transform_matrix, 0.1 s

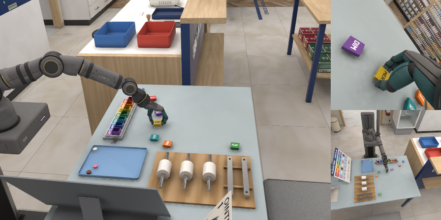R 672 197 855, -1 -1 -100, 99 16 -1, 28, tips 13 19 104, 17 60 105, 3 60 105. Base. Camera 939 -1057 1682, -15 84 -51, 99 15 -5
matrix: -0.163 0.987 -0.006 0.672 0.987 0.163 -0.008 0.197 -0.007 -0.007 -1.000 0.855; gripper: 0.028; thumb: 0.013 0.019 0.104; index: 0.017 0.060 0.105; middle: 0.003 0.060 0.105
base: 0.000 0.000 0.000

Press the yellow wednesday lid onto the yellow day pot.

gripper: 0.013; thumb: 0.016 0.047 0.094; index: 0.017 0.040 0.099; middle: 0.003 0.050 0.102
